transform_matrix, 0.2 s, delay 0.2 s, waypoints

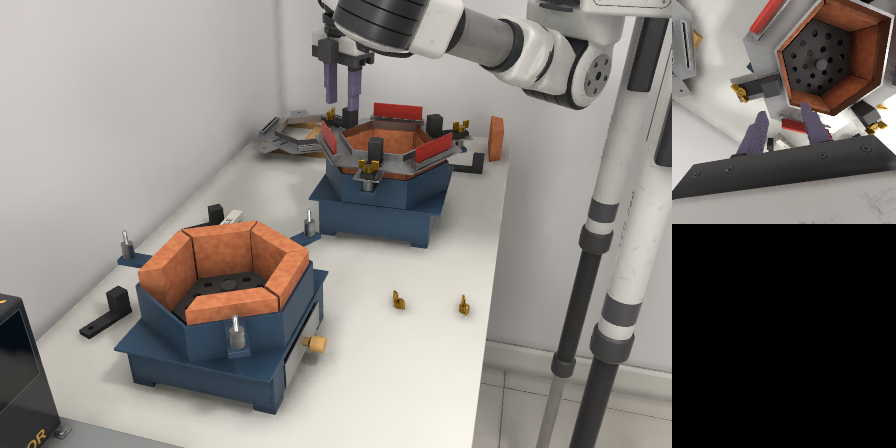R 605 -80 1000, 0 0 -100, -86 50 0, 46. Base. Camera 306 975 1369, 25 -83 -50, -96 -28 0
matrix: -0.502 -0.865 0.004 0.605 -0.865 0.502 0.001 -0.080 -0.003 -0.003 -1.000 1.000; gripper: 0.046
base: 0.000 0.000 0.000

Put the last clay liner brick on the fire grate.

matrix: -0.417 -0.909 0.007 0.549 -0.909 0.417 -0.006 -0.190 0.003 -0.009 -1.000 0.995
